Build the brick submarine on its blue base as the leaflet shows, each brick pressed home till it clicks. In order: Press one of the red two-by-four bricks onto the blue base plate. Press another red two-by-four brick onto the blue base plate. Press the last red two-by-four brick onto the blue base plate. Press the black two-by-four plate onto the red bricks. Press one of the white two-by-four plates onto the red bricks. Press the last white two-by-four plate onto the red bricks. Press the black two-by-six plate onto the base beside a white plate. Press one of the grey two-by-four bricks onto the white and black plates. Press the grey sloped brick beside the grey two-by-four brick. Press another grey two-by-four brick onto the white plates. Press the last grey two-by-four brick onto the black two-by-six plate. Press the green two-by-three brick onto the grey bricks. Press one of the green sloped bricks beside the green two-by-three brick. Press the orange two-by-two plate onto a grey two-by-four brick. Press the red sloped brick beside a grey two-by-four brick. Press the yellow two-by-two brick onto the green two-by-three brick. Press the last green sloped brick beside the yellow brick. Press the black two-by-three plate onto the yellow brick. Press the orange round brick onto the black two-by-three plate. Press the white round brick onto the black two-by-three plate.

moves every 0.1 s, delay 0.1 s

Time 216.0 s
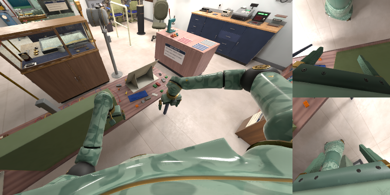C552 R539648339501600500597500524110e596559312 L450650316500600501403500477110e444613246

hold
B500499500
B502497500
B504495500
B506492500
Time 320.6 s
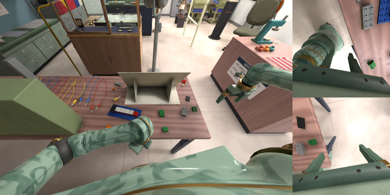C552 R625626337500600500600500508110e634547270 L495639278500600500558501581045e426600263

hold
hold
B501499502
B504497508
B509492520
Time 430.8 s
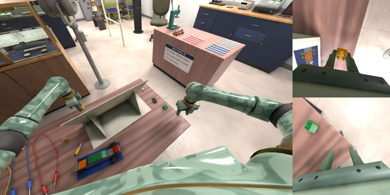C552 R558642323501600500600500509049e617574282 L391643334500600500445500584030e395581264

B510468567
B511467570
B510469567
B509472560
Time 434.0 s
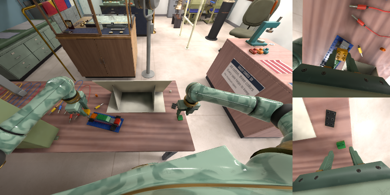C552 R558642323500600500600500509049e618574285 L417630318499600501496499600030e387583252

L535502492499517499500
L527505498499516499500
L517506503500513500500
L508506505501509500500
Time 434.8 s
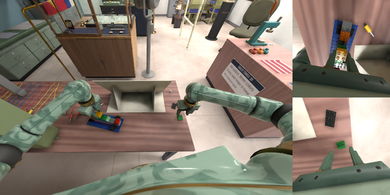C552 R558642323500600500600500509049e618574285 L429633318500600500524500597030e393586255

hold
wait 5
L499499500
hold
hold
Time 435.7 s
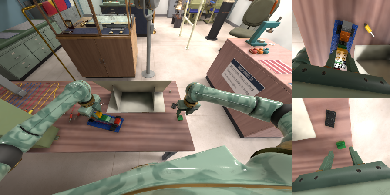C552 R558642323500600500600500509049e618574285 L429633317500600500524500597030e393586255

hold
L500503499501500499500
L499505499
L499504500
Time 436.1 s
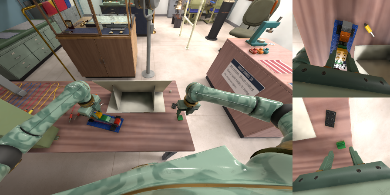C552 R558642323500600500600500509049e618574285 L429635317500600501524499597030e393587254

L500503500
L500505500
R500501500 L500506499
R500506499 L500509499
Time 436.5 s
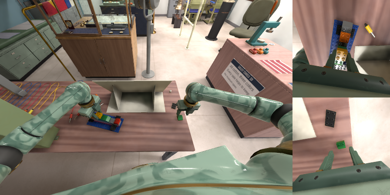C552 R558643323500600500600500509049e617574285 L429635318501600501524499597030e393587254

R501512499 L500511499500500500500
R501520500 L500512499
R500526501 L500511499
R499523501 L500509499e503507496
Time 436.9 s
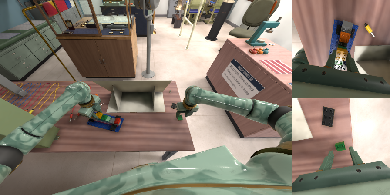C552 R558649323500600500600500509049e616577284 L428636318501600501524498597030e393588254

R499514501 L500506499
R500506500 L500505499
hold
R500500500
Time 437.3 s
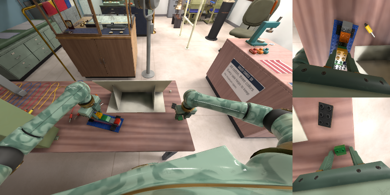C552 R558655323500600500600500509049e615580283 L429635318501600501524499597030e393588254

R500499501500500500460
R499499501500500500460
R500500500500500500460
hold
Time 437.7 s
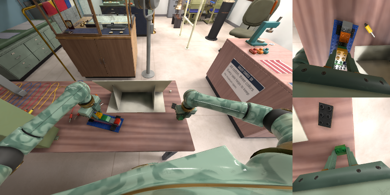C552 R558654323500600500600500509030e615580283 L429635318501600501524499597030e393588254

R500500500
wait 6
R499500501
hold
hold
hold
hold
L500506500499500501500
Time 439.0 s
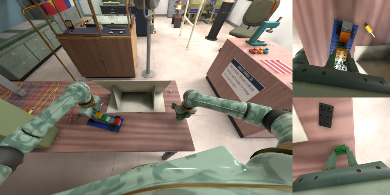C552 R558654323500600500600500509030e615580283 L429635318501600501524498597030e393588254

L500508500
R500501501 L500511499
L500514499
L500516499
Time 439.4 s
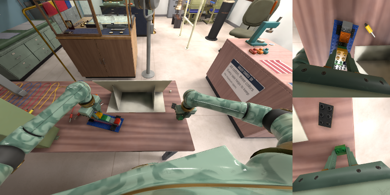C552 R558655324500600500600500509030e615580284 L429635318501600501524499597030e394588255

hold
L500515499
L500511499
L500506499
L500505499
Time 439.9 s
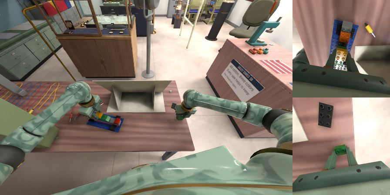C552 R558655324500600500600500509030e615580284 L429635318501600500524500597030e394588255

hold
hold
L500506500
L500508500
L500511499
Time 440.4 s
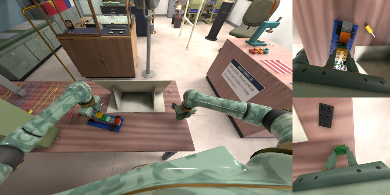C552 R558655323500600500600500509030e615580284 L429635318500600500524500597030e394588255

L500514499
L500517499
L500520499
L500521499
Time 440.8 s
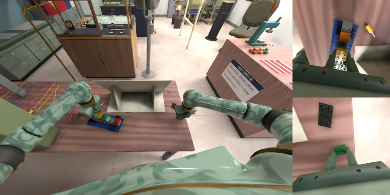C552 R558655324500600500600500509030e614580284 L428636319501600500524500597030e393588255

L500519499
L500513499
L500507499
L500505499
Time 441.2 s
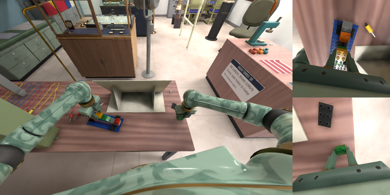C552 R558654323500600500600500509030e615580283 L429635318500600500524500597030e393588255

hold
hold
L500506500
L500508500
L500511500
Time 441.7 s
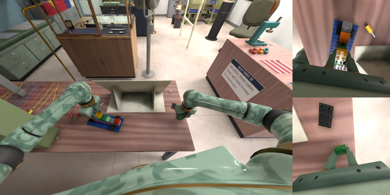C552 R558654323500600500600500509030e615580284 L429635318500600500524500597030e393588255

L500514499
L500517499
L500520499
L500521499
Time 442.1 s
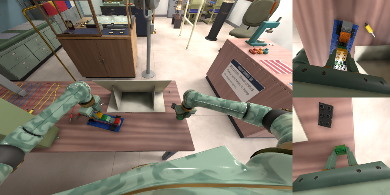C552 R558655324500600500600500509030e614580284 L428636318501600500524500597030e393588255

L500519499
L500513499
L500507499
L500505499
